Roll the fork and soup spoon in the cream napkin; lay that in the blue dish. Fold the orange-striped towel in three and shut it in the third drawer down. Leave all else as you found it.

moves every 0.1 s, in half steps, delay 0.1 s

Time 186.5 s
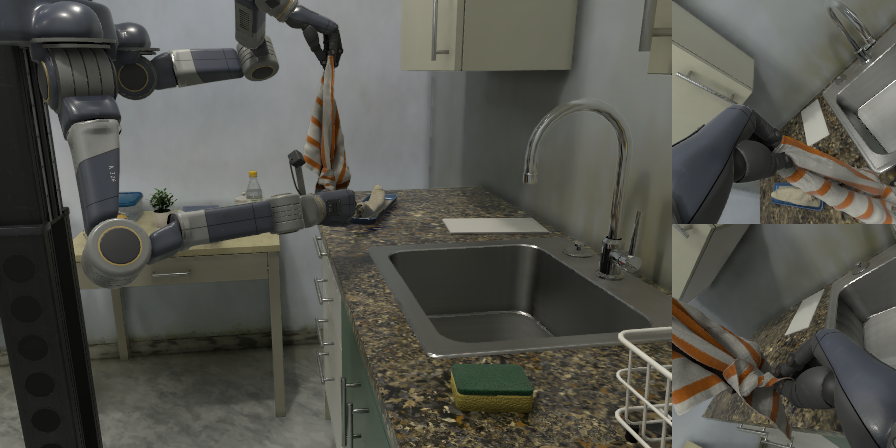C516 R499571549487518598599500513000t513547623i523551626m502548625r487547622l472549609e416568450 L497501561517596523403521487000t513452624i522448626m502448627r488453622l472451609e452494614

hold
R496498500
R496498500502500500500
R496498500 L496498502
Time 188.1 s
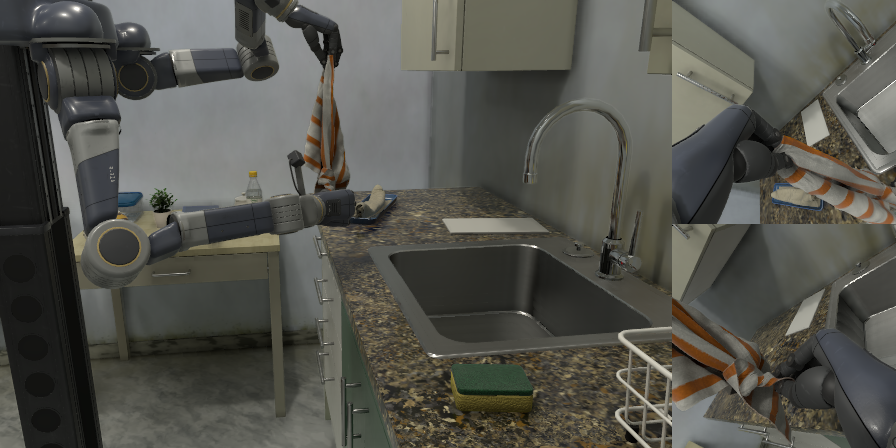C516 R499570549487517598599500513000t514547623i525550626m502548625r487548622l472549609e416569450 L497501561517596523403521487000t513452624i522448626m502448627r488453622l472451609e452494614

Rt501485501i497511501m500515501r499519502l500514500
Rt500481502i496514500m501514500r500515501l500511500
Rt502480502i498513499m502511499r501508499
Rt500492500i498506499m501504499r501502499l501505500
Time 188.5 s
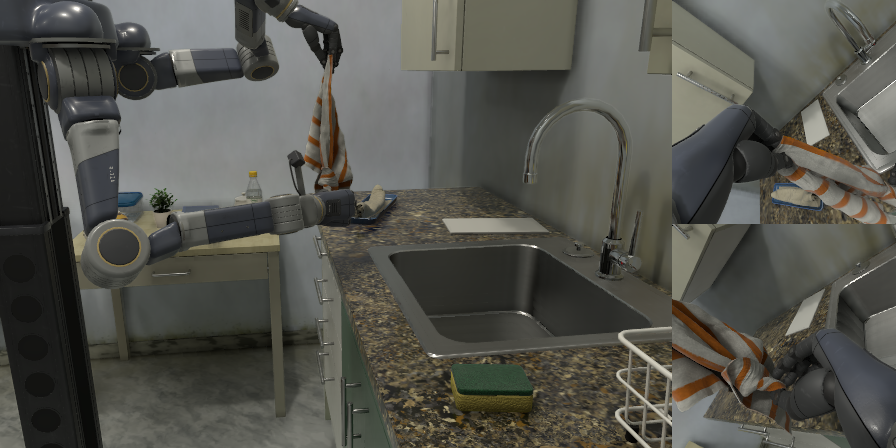C516 R499570549487517598599500513018t515530624i522563625m504563625r487564622l472563609e416569450 L497501561517596523403521487000t513452624i522448626m502448627r488453622l472451609e452494614

Rt500499500i499501500
R498500498t500498500i500503500m500504500r500505500l501507500
R497504480498504500500t500495500i500506500m500507500r500507500l500508500
R496510460496506500500e473502488
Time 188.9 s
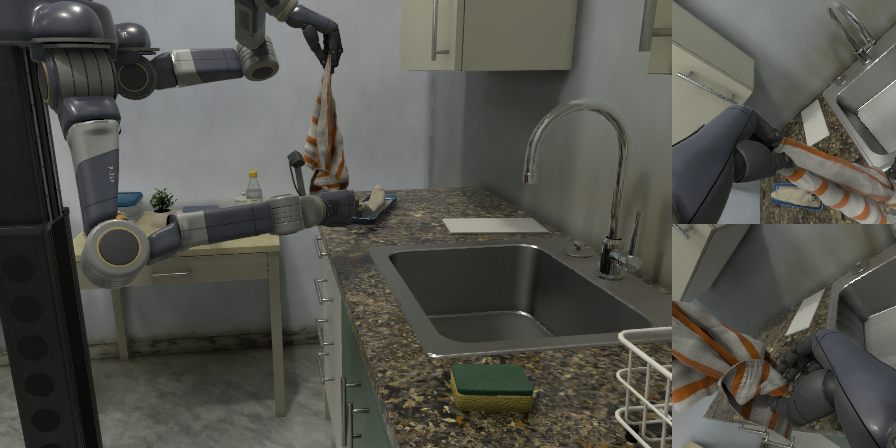C516 R499571547489518598599500512027t515526624i521568625m504569625r488569622l473571609e414569450 L497501561517596523403521487000t513452624i522448626m502448627r488453621l472451609e452494614

R495512450496508500500e467502488
R493514447498508498500e464504492
R495514448498506498500e464504494
R497512450496506500500
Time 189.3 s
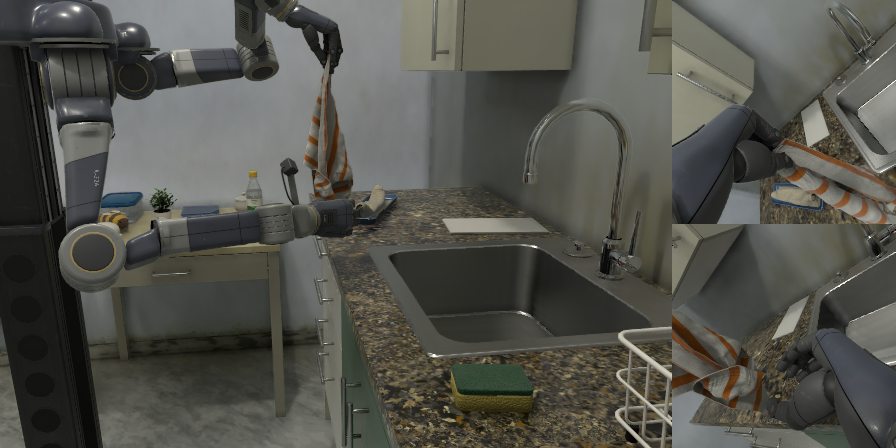C516 R499574536495520598600499506033t515523624i521571625m504572625r488571622l473573609e406570448 L497501561517596523403521487000t513452624i522448626m502448627r488453621l472451609e452494614

R496508470
R497502490500502500500
hold
hold
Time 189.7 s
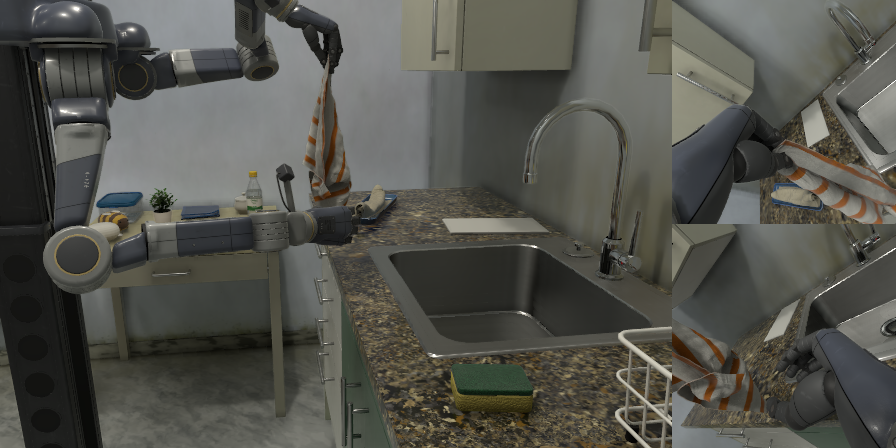C516 R499576531497521598600500504033t515523624i521571625m504572625r488571622l473573609e403570448 L497501561517596523403521487000t513452624i522448626m502448627r488453622l472451609e452494614

hold
hold
hold
hold
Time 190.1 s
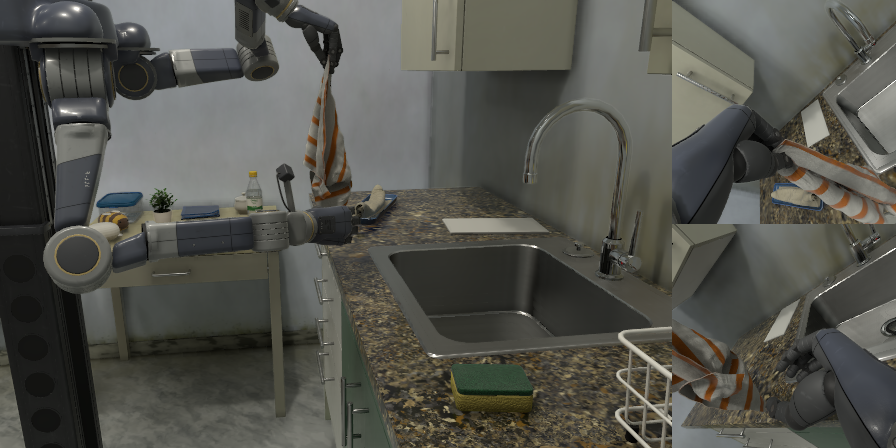C516 R499576532496521598600500504033t515523624i521571625m504572625r488571622l473573609e403570448 L497501561517596523403521487000t513452624i522448626m503448627r488453621l472451609e452494614

hold
hold
hold
hold
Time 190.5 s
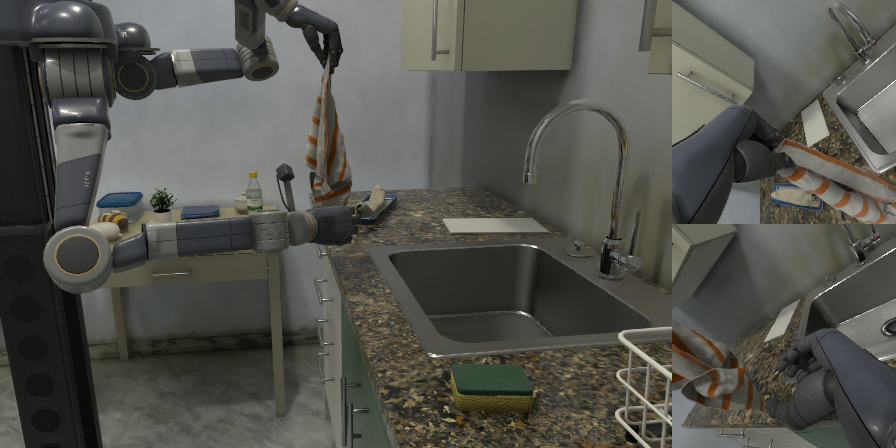C516 R499576532496521598600500504033t515523624i521571625m504572625r488571622l473573609e403570448 L497501561517596523403521487000t513452624i522448626m502448627r488453621l472451609e452494614

hold
hold
hold
hold
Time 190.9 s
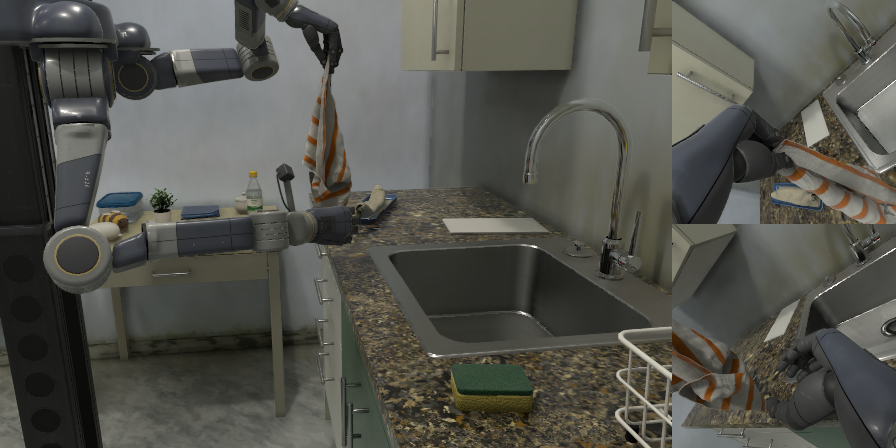C516 R499576532496521598600500504033t515523624i521571625m504572625r488571622l473573609e403570448 L497501561517596523403521487000t513452624i522448626m502448627r488453622l472451609e452494614

hold
hold
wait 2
Re513486479
Re522474463
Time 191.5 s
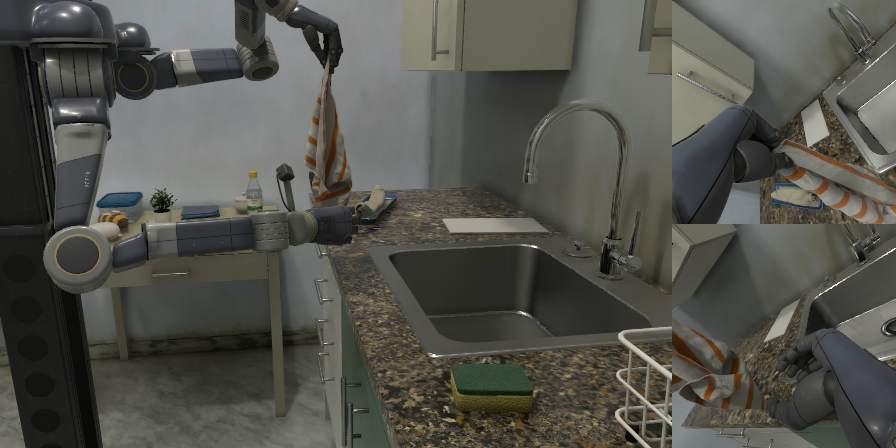C516 R499575532496520598600500504033t515523624i521571625m504572625r488571622l473573609e404569446 L497501561517596523403521487000t513452624i522448626m502448627r488453621l472451609e452494614

Re524472461
R498500502500502500500t500496500i500503500m500503500r500503500l500503500e520474469
R485500515500514500500e499484478
R470500530500528500500e489486479
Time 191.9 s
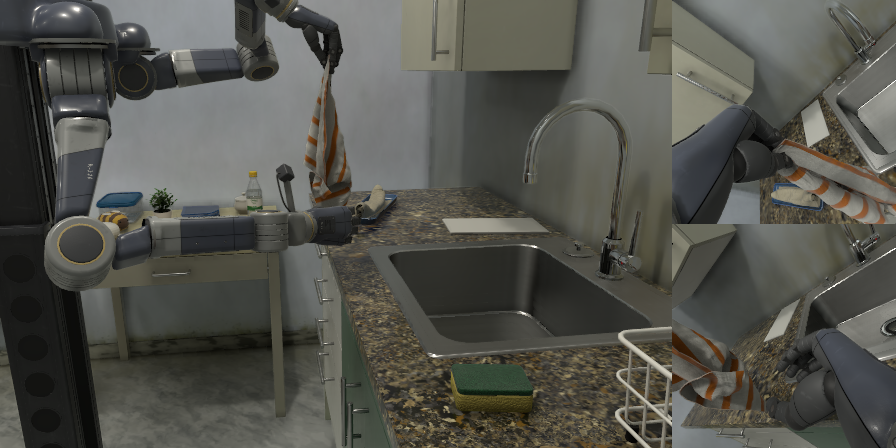C516 R498576532498521598600500502037t515521624i521573625m504573625r488573622l472575609e407563439 L497501561517596523403521487000t513452624i522448626m502448627r488453621l472451609e452494614

R462500538502536498500e514472469
R459498540502538498500e544466473
R461496540502538498500e540490500
R468506536500540500500e514526535
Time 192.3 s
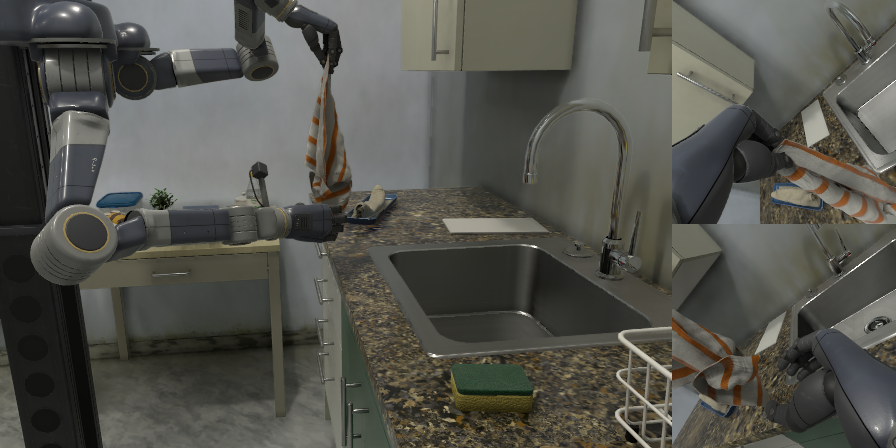C516 R491576540524520595597499476040t515519624i521574625m504575625r488574622l472576609e412559435 L497501561518596523403521487000t513452624i522448626m502448627r488453622l472451609e452494614

R471502540502538500500
R473500546502538500500
R483498551502538500500
R495498552500536498500
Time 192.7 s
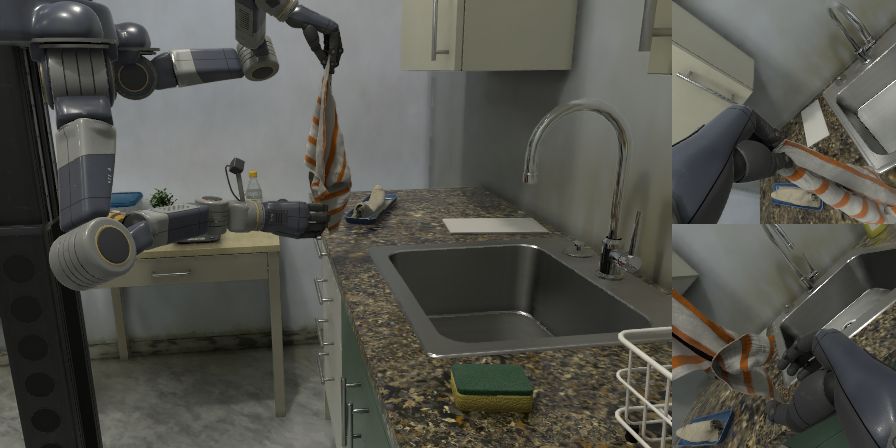C516 R487576549550518585586500449040t515519624i521574625m504575625r488574622l472576609e408571452 L497501561517596523403521487000t513452624i522448626m503448627r488453621l472451609e452494614

R509498543500526500500
R524498530500516500500
R535498516
R537500510
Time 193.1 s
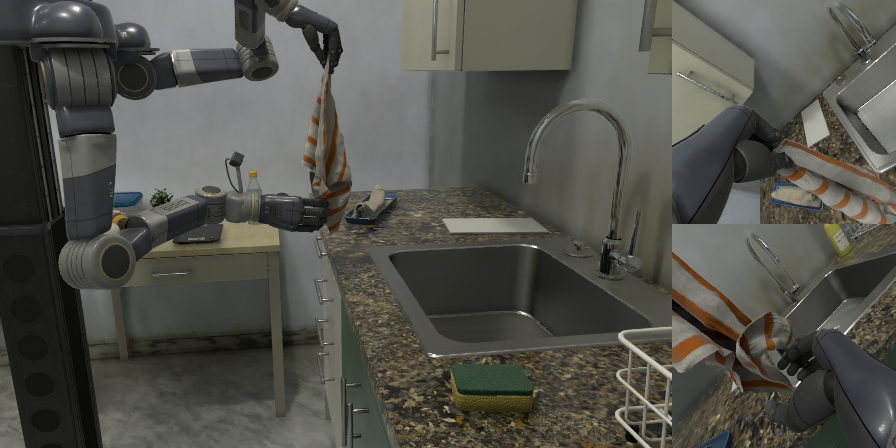C516 R491576557564518575576500435040t515519624i521574625m504575625r488574622l472576609e397579474 L497501561517596523403521487000t513452624i522448626m502448627r488453622l472451609e452494614

R526500504
R508498498
hold
Rt500504500i500497500m500497500r500496500l500498500
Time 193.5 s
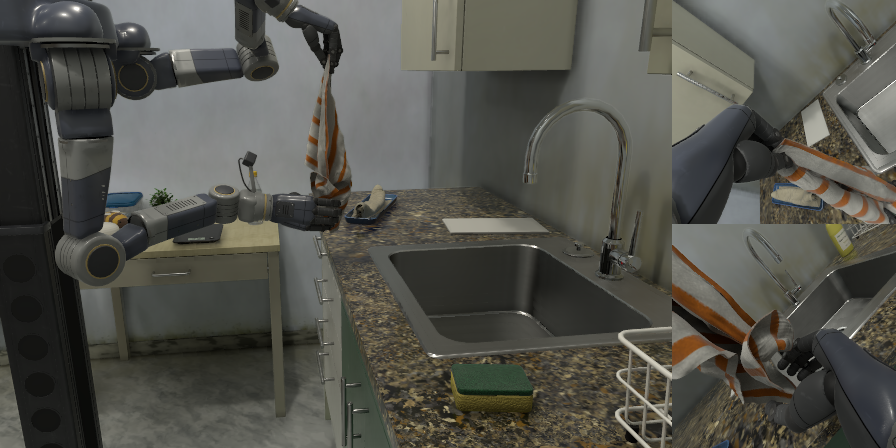C516 R496576558564518575576500435040t515519624i521574625m504575625r488574622l472576609e392580480 L497501561517596523403521487000t513452624i522448626m502448627r488453622l472451609e452494614

Rt500505500i500496500m500496500r500494500l500496500
Ri500496500m500496500l500496500
Rt500504500i500496500m500496500r500494500l500496500
Ri500496500m500496500r500494500l500495500
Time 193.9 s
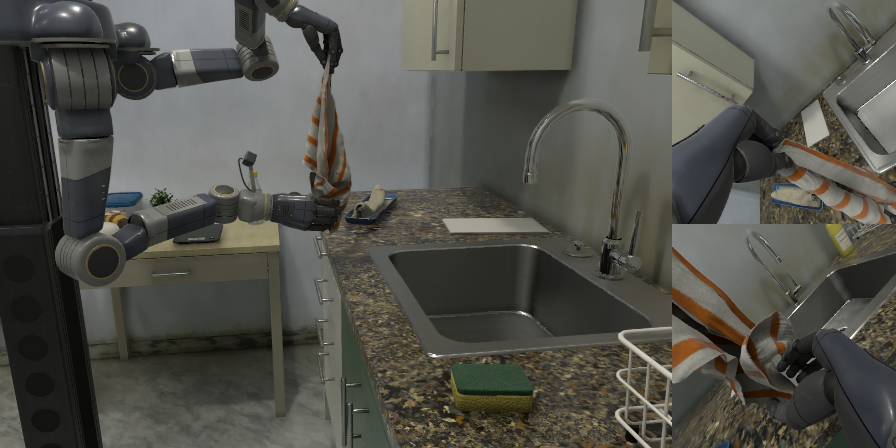C516 R496576558564518575576500435031t515524624i521570625m504571625r488569622l472572609e392580480 L497501561517596523403521487000t513452624i522448626m502448627r488453622l472451609e452494614

Rt500503500i500496500m500496500r500494500l500495500
Rt500503500i500496500m500496500r500494500l500495500
Rt500503500i500496500m500496500r500494500l500494500
Rt500504500i500496500m500496500r500494500l500494500
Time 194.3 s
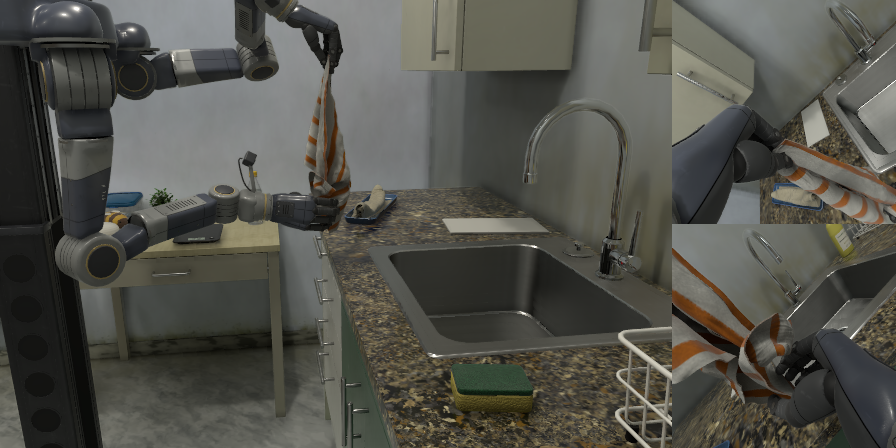C516 R496576558564518575576500435023t515527624i521565625m504565625r488561622l472566609e392580480 L497501561517596523403521487000t513452624i522448626m502448627r488453622l472451609e452494614

Rt500504500i500496500m500496500r500494500l500494500
Rt500504500i500496500m500496500r500494500l500494500
Rt500504500i500496500m500496500r500494500l500494500
Rt500504500i500495500m500496500r500494499l500494500
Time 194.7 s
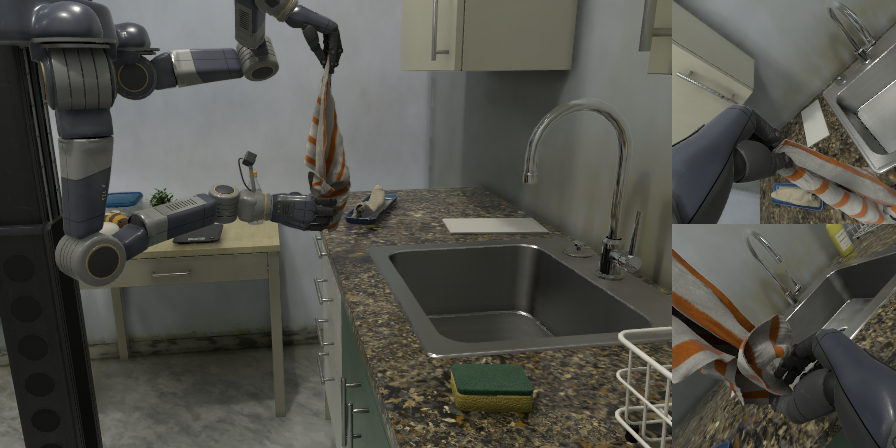C516 R496576558564518575576500435013t515532624i521560625m504560625r488553622l472558610e392580480 L497501561517596523403521487000t513452624i522448626m503448627r488453622l472451609e452494614

Rt500504500i500495500m500496500r500495499l501494500
Rt500504500i500495500m500496500l501494500
Rt500504500i500495500m500495500
Rt500504500i500495500m500495500
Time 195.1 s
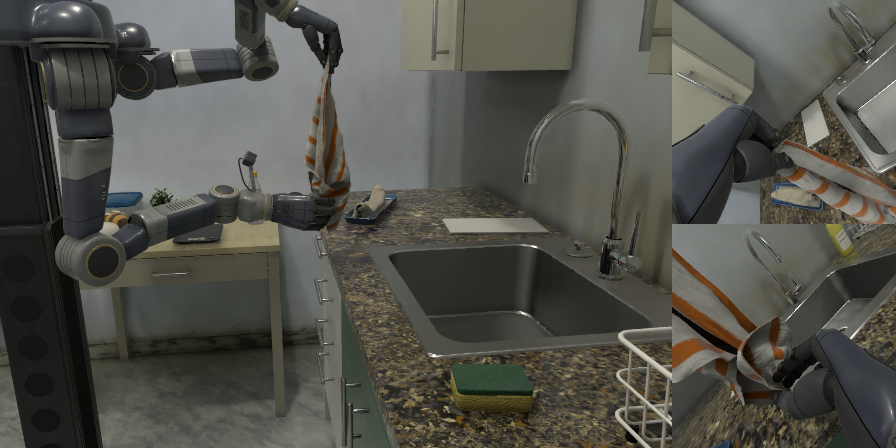C516 R496576558564518575576500435003t515537624i521554626m504555625r488547621l473551610e392580480 L497501561517596523403521487000t513452624i522448626m502448627r488453622l472451609e452494614

Rt500504500i500495499m500495500
Rt500505500i500494498m500495500
Rt500506500m500495500
Ri500496499m500499500
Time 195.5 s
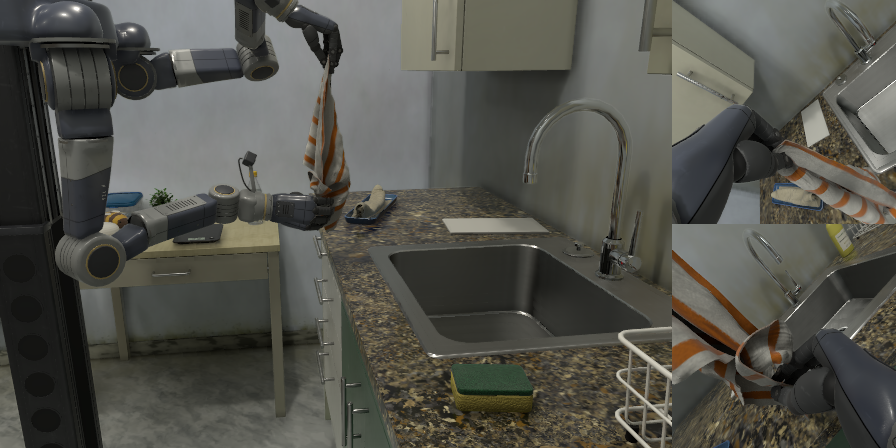C516 R496576558564518575576500435000t515538625i521551626m504550626r488547621l473549610e392580480 L497501561517596523403521487000t513452624i522448626m503448627r488453621l472451609e452494614

Rt501515495i499492497m501496498
Rt503528488i498484494m501492496
Rt505537480i497479490m501489494
hold
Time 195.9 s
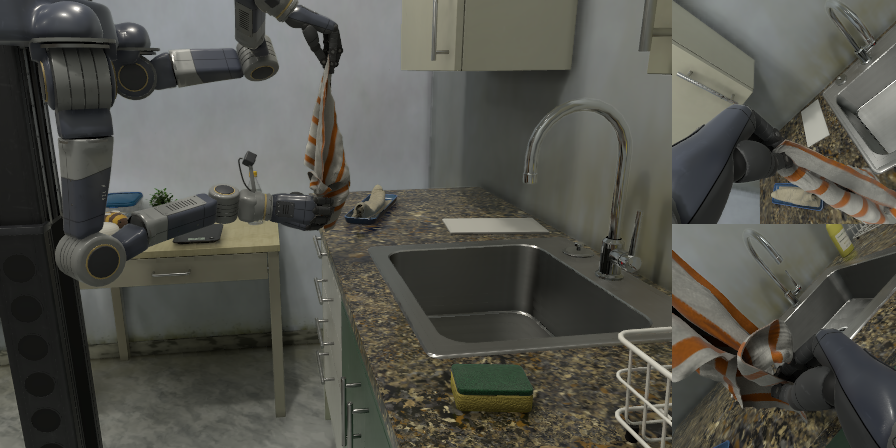C516 R496576558564518575576500435000t515541625i521551626m504549626r488547621l473549610e392580480 L497501561517596523403521487000t513452624i522448626m502448627r488453621l472451609e452494614

hold
Rt505534482
hold
hold
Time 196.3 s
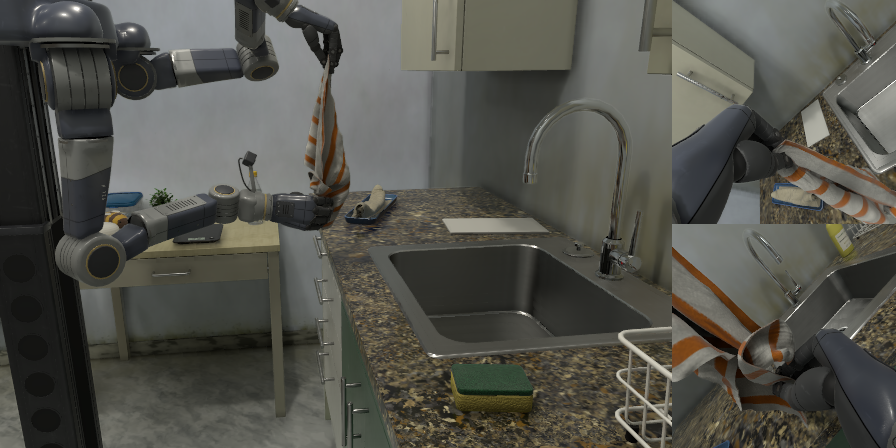C516 R496576558564518575576500435000t515543624i522551626m503548625r488547621l473549610e392580480 L497501561517596523403521487000t513452624i522448626m502448627r488453621l472451609e452494614

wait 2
L496490500
L496482500e496478500
L498480498e494470502
L498480498e492470505
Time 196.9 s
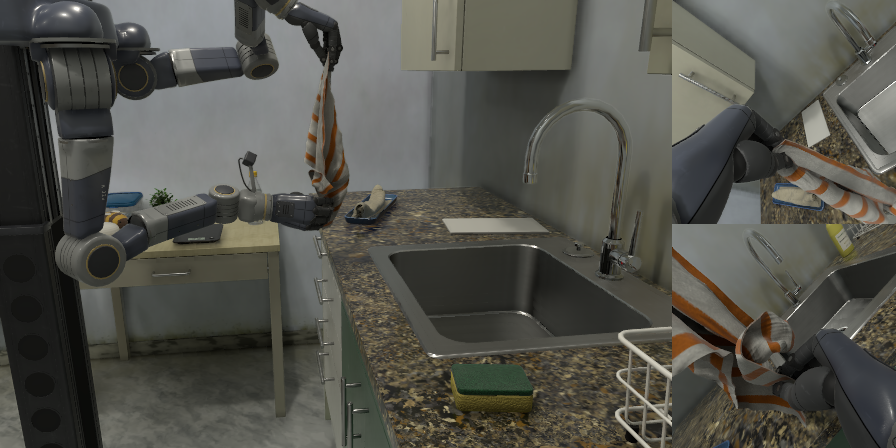C516 R496576558564518575576500435000t515543624i522551626m503548625r488547621l473549610e392580480 L497499561517596523403521487000t513452624i522448626m502448627r488453621l472451609e451490614

L498480500e492472503
L498480500e494478502
L498480498e494476500
L496480498e492476502
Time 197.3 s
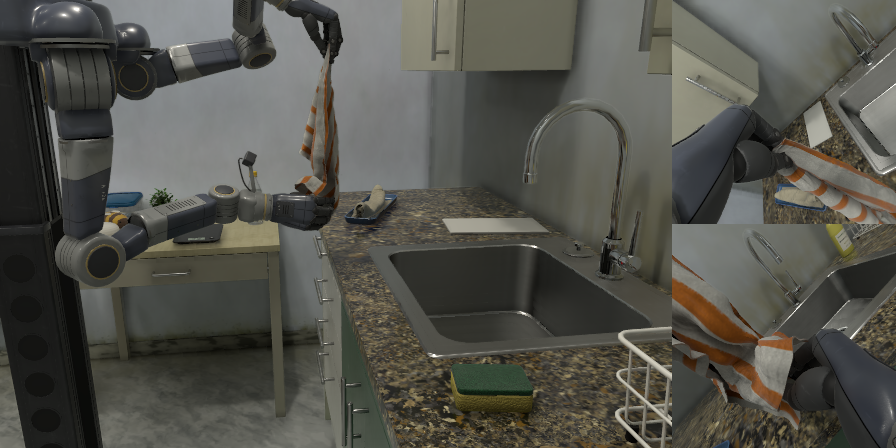C516 R496576558564518575576500435000t515543624i522551626m503548625r488547621l473549610e392580480 L497495561517596523403521487000t513452624i522448626m502448627r488453621l472451609e449485614

L496488500
hold
L498498500
hold
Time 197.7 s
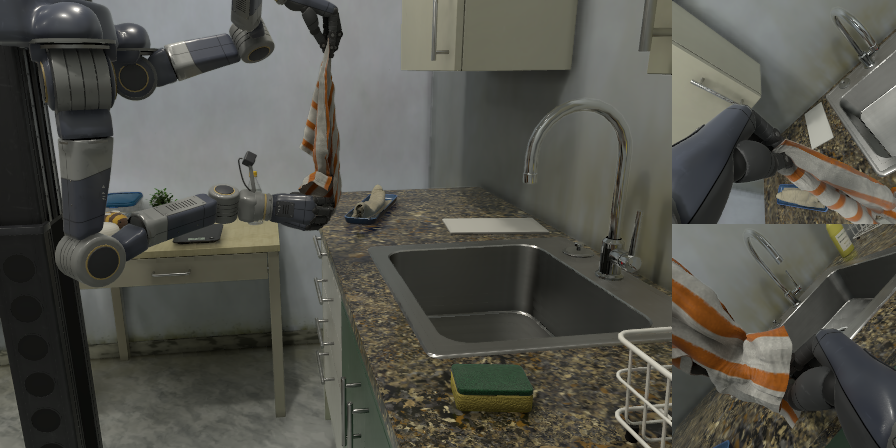C516 R496576558564518575576500435000t515543624i522551626m503548625r488547621l473549610e392580480 L497493561517596523403521487000t513452624i522448626m502448627r488453622l472451609e448483615

hold
hold
hold
hold
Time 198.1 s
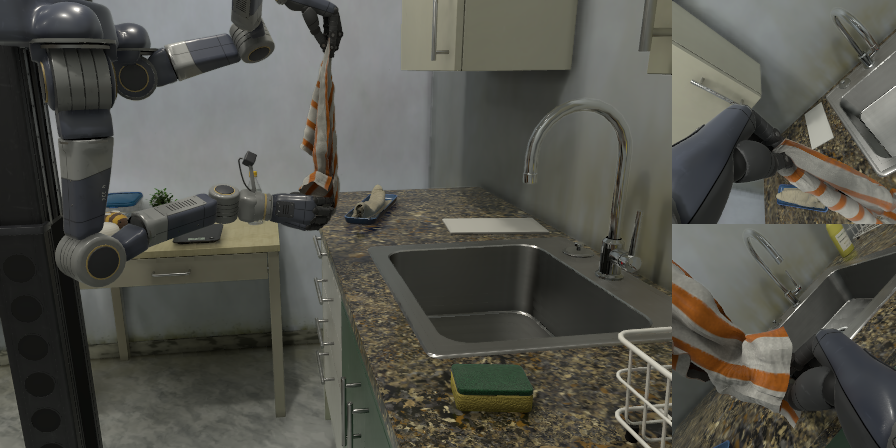C516 R496576558564518575576500435000t515543624i522551626m503548625r488547621l473549610e392580480 L497493561517596523403521487000t513452624i522448626m502448627r488453621l472451609e449483614

hold
hold
hold
hold
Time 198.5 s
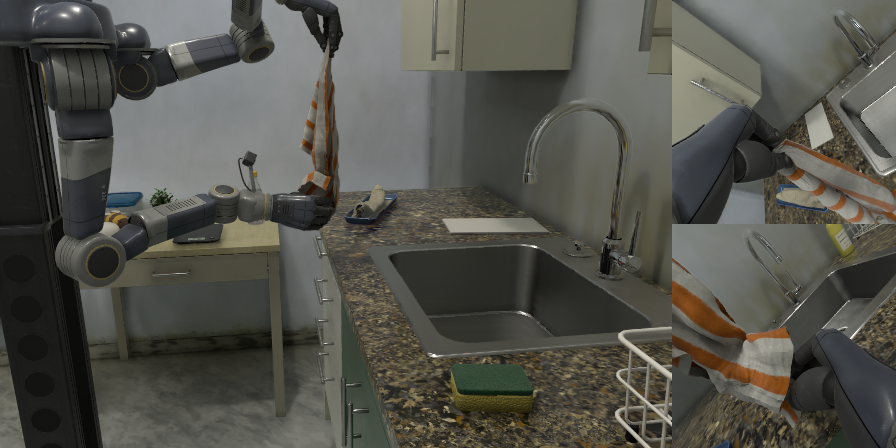C516 R496576558564518575576500435000t515543624i522551626m503548625r488547621l473549610e392580480 L497493561517596523403521487000t513452624i522448626m502448627r488453621l472451609e449483614

hold
hold
Rt504530485i497482492m502493496r500501501l499501500
Rt502513493i499496498m501502498r499508501l500504500
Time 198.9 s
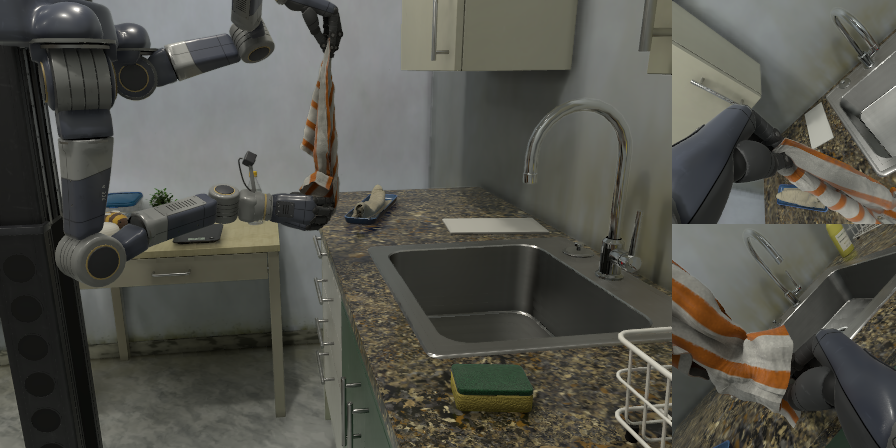C516 R496576558564518575576500435000t515543624i522551626m503548625r488547621l473549610e392580480 L497493561517596523403521487000t513452624i522448626m502448627r488453622l472451609e449483614

Rt501494499i499505499m500513500r500515500l498514500
Rt500487500i499513499m501511499r500512500l500515500
Rt501484501i499514499m501514500r501508499
Rt500489501i499510500m501507501r500505500l501506500
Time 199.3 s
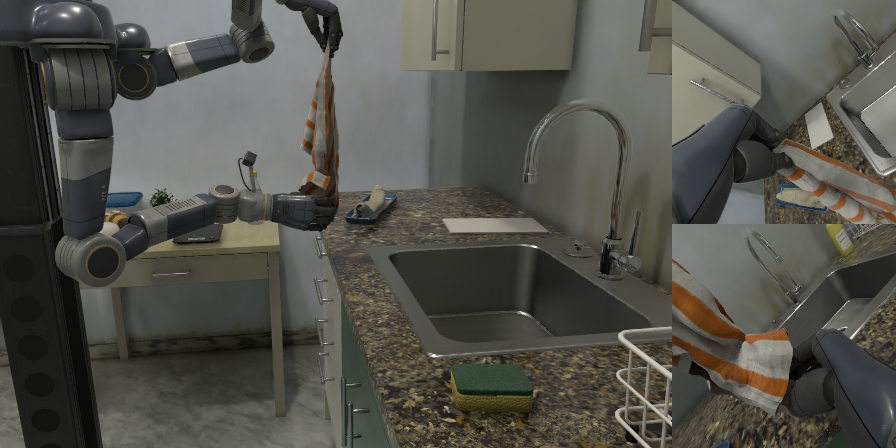C516 R496576558564518575576500435009t515535624i521559625m504559624r487561622l472563610e392580480 L497493561517596523403521487000t513452624i522448626m502448627r488453622l472451609e449483614

Rt500497500i500503500m500504501
hold
R488500495t500492500i500508500m500508500r500509500l500509500
R471502490t500491500i500509500m500509500r500510500l500510500
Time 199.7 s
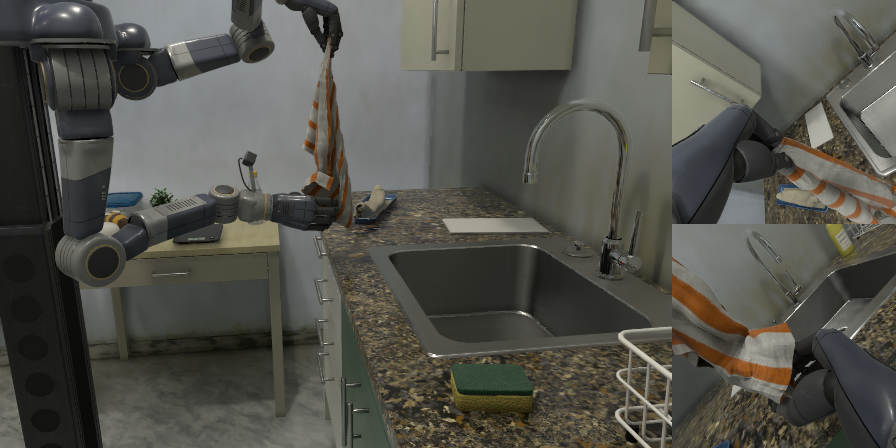C516 R495576558564518575576500435022t515528624i521566625m504565625r487565622l472567610e394580478 L497493561517596523403521487000t513452624i522448626m502448627r488453621l472451609e449483614

R457504485e553486427
R453504481
R455504479
R457504479
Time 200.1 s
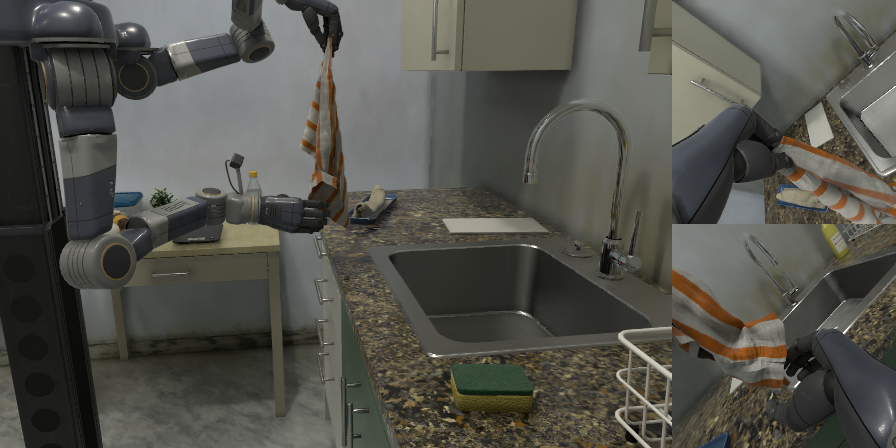C516 R487577555564518575576500435039t515520624i521574625m504574625r487575622l472577610e404576463 L497493561518596523403521487000t513452624i522448626m502448627r488453622l472451609e449483615

R468502474500494500500
R482498467498482500500
R497496458498472502500
R509496452496466502500
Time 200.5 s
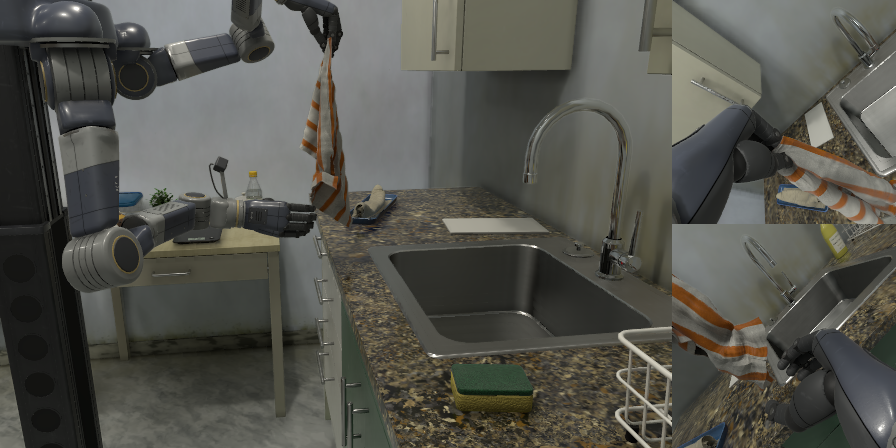C516 R481577549557519580581499442039t515520624i521574625m504574625r487575622l472577610e413568447 L497493561518596523403521487000t513452624i522448626m502448627r488453622l472451609e449483615

R515494451496464502500
R517492451496464502500
R517490451496464502500
R519488453498464502500
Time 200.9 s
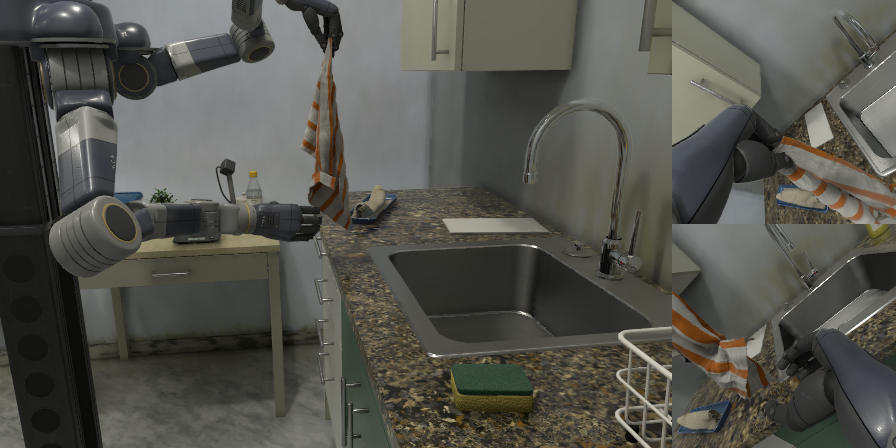C516 R484576538533522592594500466039t515520624i521574625m504574625r487575622l472577610e418549428 L497493560517596523403521487000t513452624i522448626m502448627r488453621l472451609e449483615

R514494463496472502500
R503500482
hold
hold
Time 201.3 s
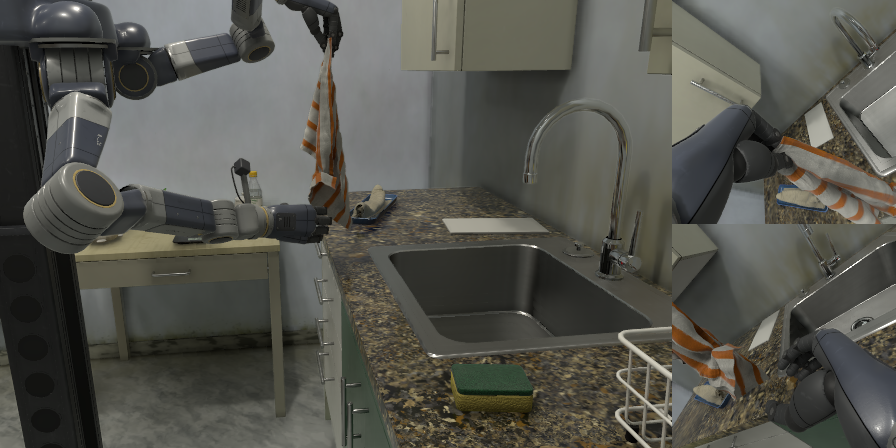C516 R486575532518524595598500481039t515520624i521574625m504574625r487575622l472577610e416543423 L497493560517596523403521487000t513452624i522448626m502448627r488453622l472451609e449483615

R498498502500500500500
hold
hold
hold
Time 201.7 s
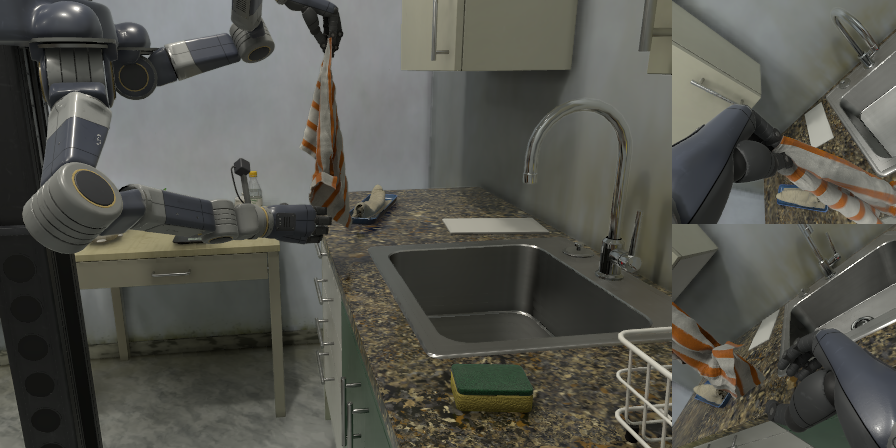C516 R486575532518524595598500481039t515520624i521574625m504574625r487575622l472577610e416543423 L497493561517596523403521487000t513452624i522448626m502448627r488453621l472451609e449483615

hold
hold
hold
hold
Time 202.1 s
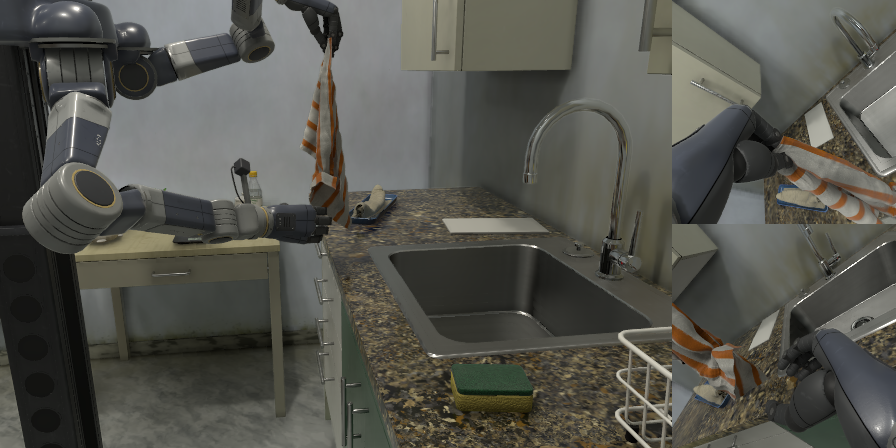C516 R486575532518524595598500481039t515520624i521574625m504574625r487575622l472577610e416543423 L497493561517596523403521487000t513452624i522448626m502448627r488453621l472451609e449483615

hold
hold
hold
hold
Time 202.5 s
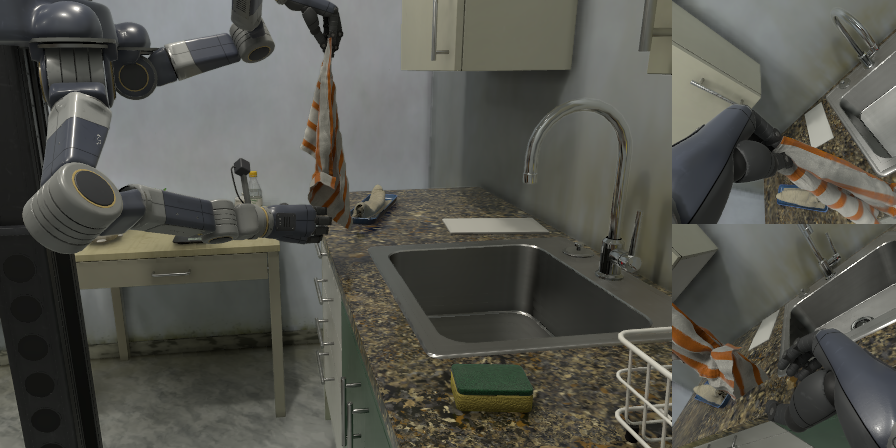C516 R486575532518524595598500481039t515520624i521574625m504574625r487575622l472577610e416543423 L497493561517596523403521487000t513452624i522448626m502448627r488453621l472451609e449483615

hold
hold
hold
hold
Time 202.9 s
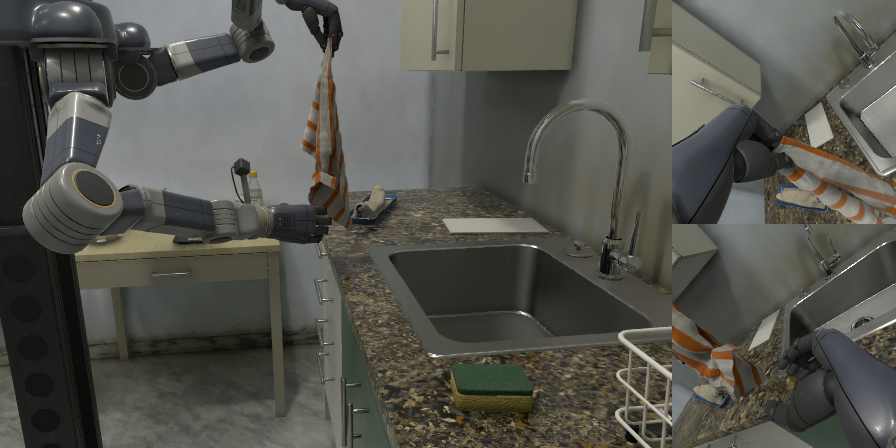C516 R486575532518524595598500481039t515520624i521574625m504574625r487575622l472577610e416543423 L497493561517596523403521487000t513452624i522448626m502448627r488453622l472451609e449483615

hold
hold
hold
hold
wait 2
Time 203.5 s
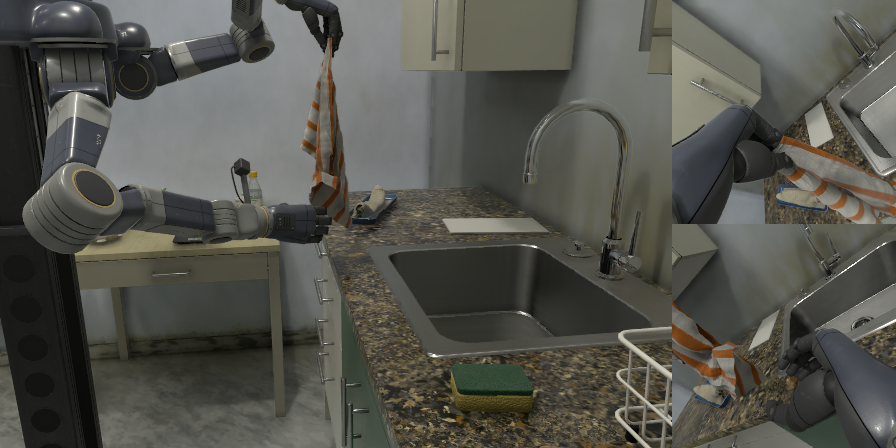C516 R486575532518524595598500481039t515520624i521574625m504574625r487575622l472577610e416543423 L497493561517596523403521487000t513452624i522448626m502448627r488453622l472451609e449483615

hold
hold
hold
hold
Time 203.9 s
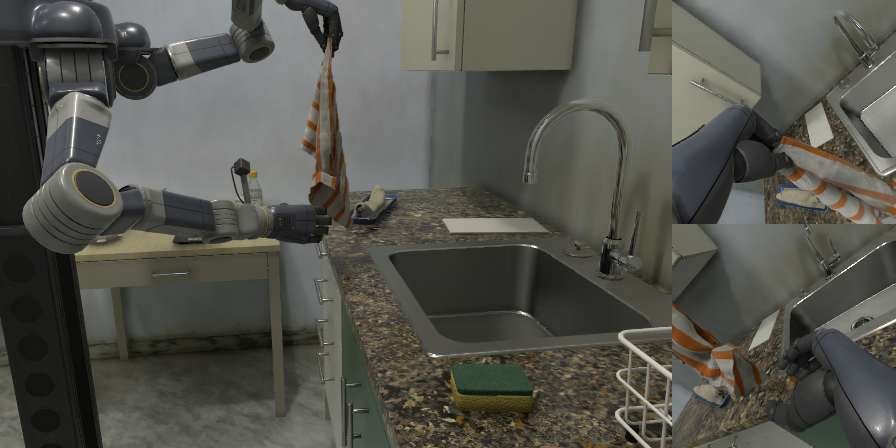C516 R486575532518524595598500481039t515520624i521574625m504574625r487575622l472577610e416543423 L497493561517596523403521487000t513452624i522448626m502448627r488453622l472451609e449483615

hold
R504494502501492514500t500503500i500498500m500496500r500497500l500498500
R510490505502486528500t500504500i500496500r500496500l500497500
R510488505502482532500t500501500i500501500m499500500l500497500
R510488505502482534500t500506499i500498500m500499499
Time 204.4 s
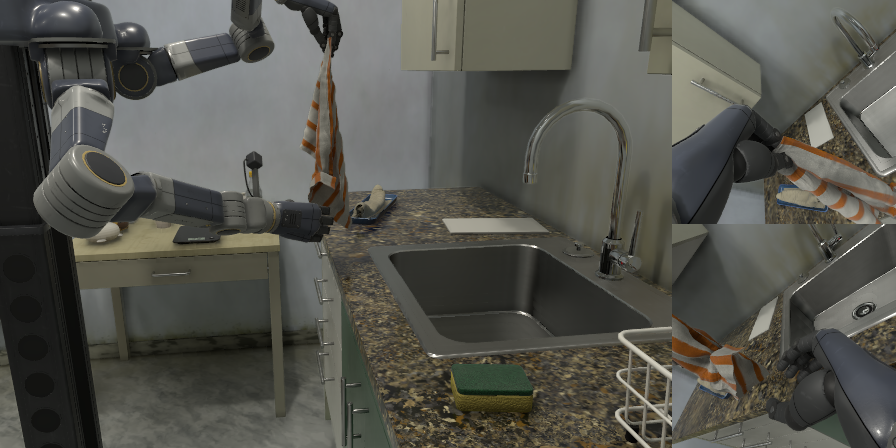C516 R487574533506525597598517490034t515522624i521572625m504571625r487571622l472574610e424534421 L497493560518596523403521487000t513452624i522448626m502448627r488453622l472451609e449483615

R510486505502484534500t500501500m500499500
R510486505500482532500t500504500i500498500m500498500
R510486505500482532500t501509498i500496499m500497499
R510488505502484532500t500498500i500500501m500501500
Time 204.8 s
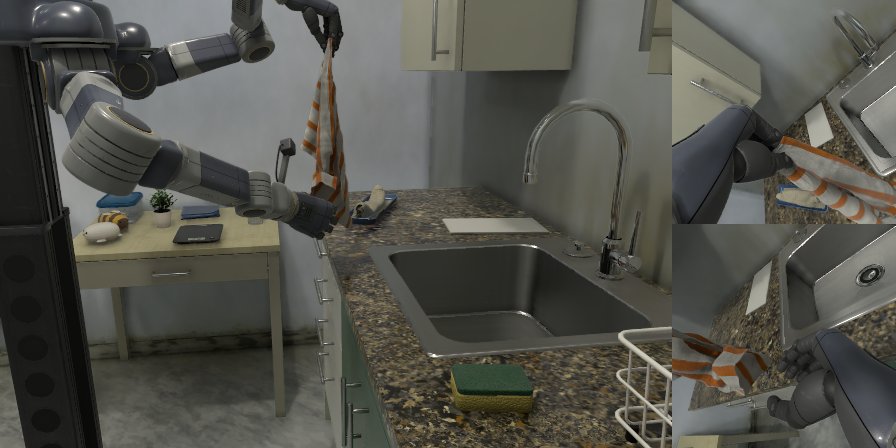C516 R489571533486523596591542503026t515528623i521570625m504569625r487571622l472573610e433522422 L497493561517596523403521487000t513452624i522448626m502448627r488453621l472451609e449483615

R510488505502484532500
R512488505502482532500i500501501m500501501
R512488505502482532500t500498501e525502518
R508490504502482532500e523518521
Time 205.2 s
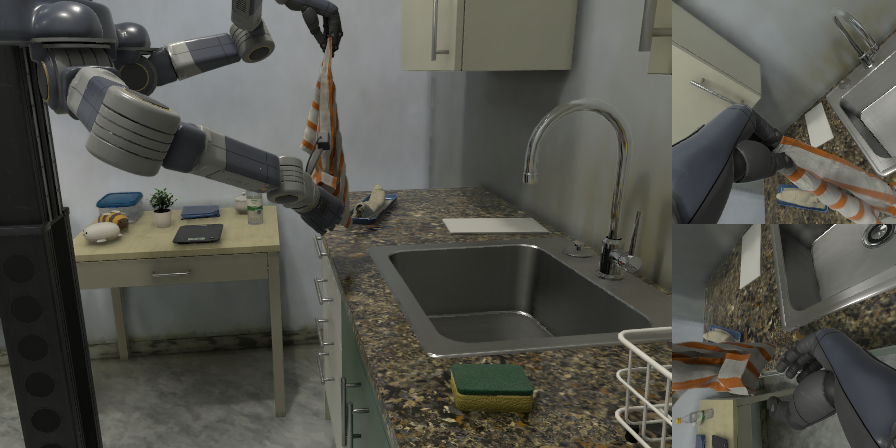C516 R491568534469516594577563515032t515523624i521570626m504570625r487571622l472573610e439519425 L497493561518596523403521487000t513452624i522448626m502448627r488453622l472451609e449483615

R506490506502482532500e526518526
R507490508502482532500e528522530
R507490510500484530500e530518532
R505488514501488524500e528514532
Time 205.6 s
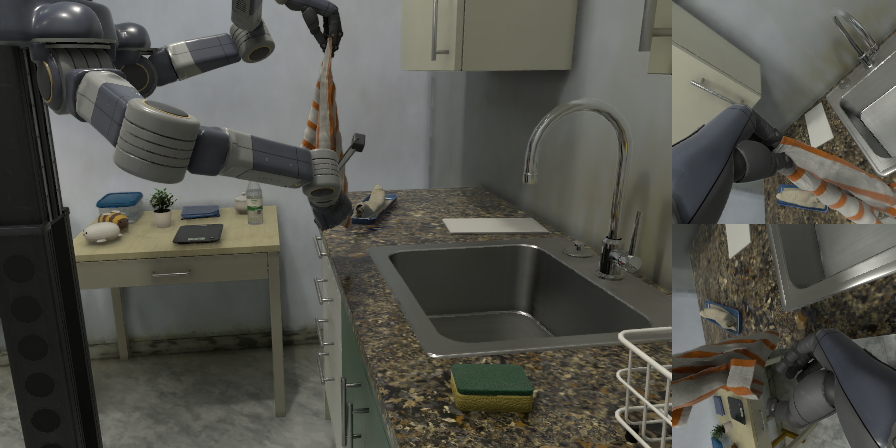C516 R493566535455505589557579524031t515524624i521570626m504570625r487571622l472573610e445524431 L497493560517596523403521487000t513452624i522448626m502448627r488453622l472451609e448483615

R501482524501492514500e520512525
R498480532
R498480536
R498478534
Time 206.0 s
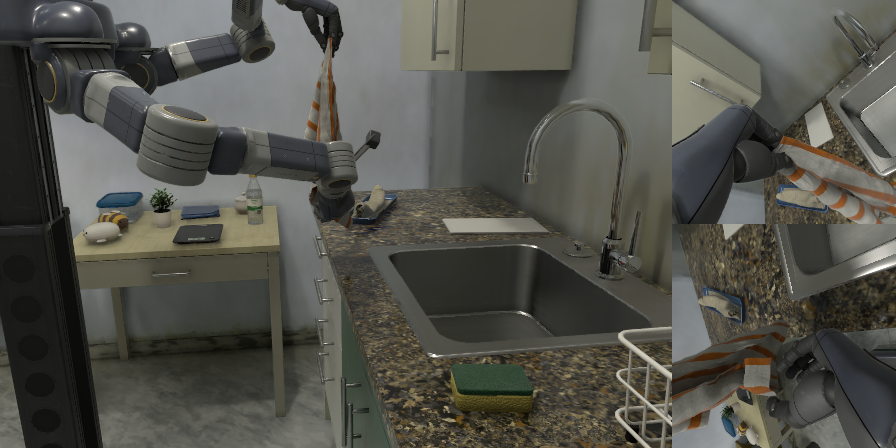C516 R494562541451502587550582527031t515524624i521570626m504570625r487571622l472573610e449524435 L497493561517596523403521487000t513452624i522448626m502448627r488453622l472451609e449483615

R496478532
R496480526
R495488514
R498496504
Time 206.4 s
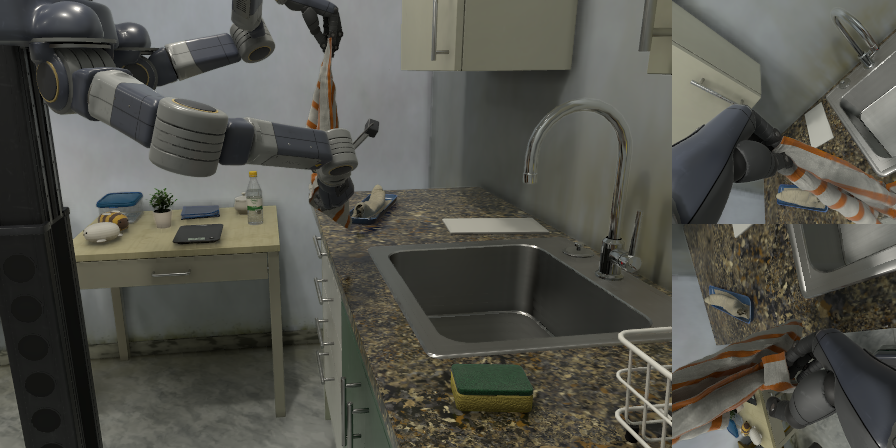C516 R493558546451502587551582527031t515524624i521570626m504570625r487571622l472573610e451522437 L497493561517596523403521487000t513452624i522448626m502448627r488453622l472451609e449483615

hold
Rt500505500i500494500m500495500r500496500l500497500
Rr500495500l500496500
Rt500505500i500493500m500494500r500495500l500496500
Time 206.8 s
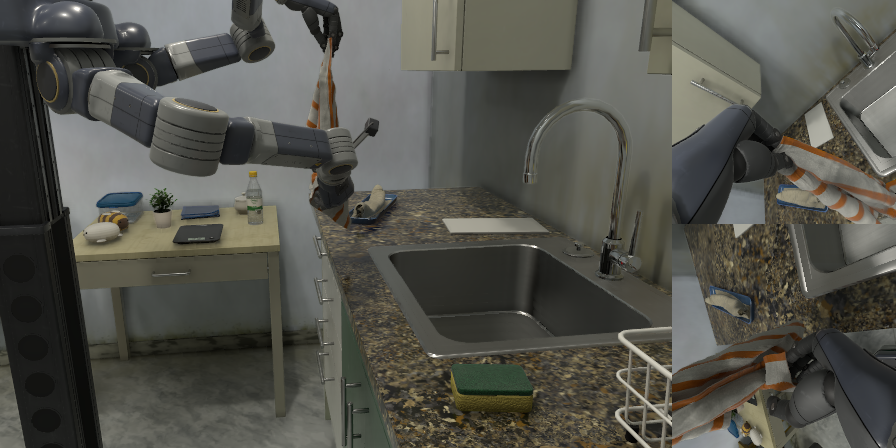C516 R493558546452502587551582527024t515527625i521566626m504566626r487567622l472571610e451522437 L497493561517596523403521487000t513452624i522448626m502448627r488453621l472451609e449483615

Rt500505500i500493500m500494500r500495500l500495500
Rt500504500i500493500m500494500r500495500l500495500
Rt500504500i500493500m500494500r500495500l500494500
Rt500505500i500493500m500494500r500495500l500494499
